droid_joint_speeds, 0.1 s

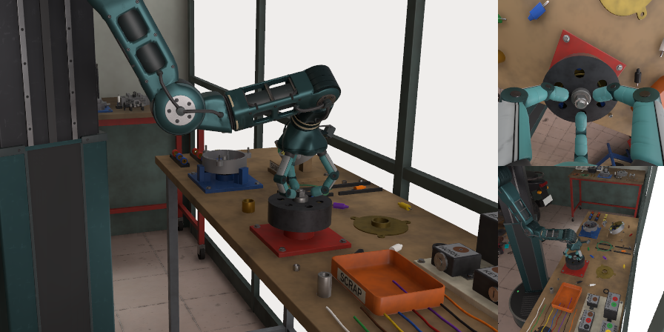R joints -60 20 84 41 -103 96, 221 388 95, 0 0 -100, 90 -43 0, 41, tips 0 -29 137, 25 14 136, -25 14 136. Torso joints 811. Base. Camera 1032 -524 480, -70 66 -26, 68 73 2

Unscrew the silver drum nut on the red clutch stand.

[0.00, 0.00, 0.00, 0.00, 0.00, 0.00, 0.70, 0.000, 0.000, 0.000, 0.000, 0.000, 0.000, 0.000, 0.000, 0.000, 0.000, 0.000, 0.000, 0.00]
